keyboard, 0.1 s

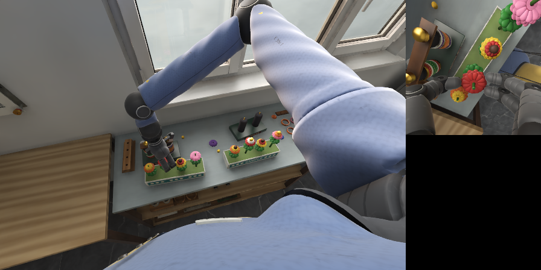R -190 736 359, -1 100 0, 64 0 -77, 45, tips 0 -35 160, 15 32 160, -15 32 160. Base. Head -15 55. Camera 1655, 0 82 57, 100 0 0

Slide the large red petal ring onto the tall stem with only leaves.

> thumb 0 -2 1 index 0 2 1 middle 0 2 0
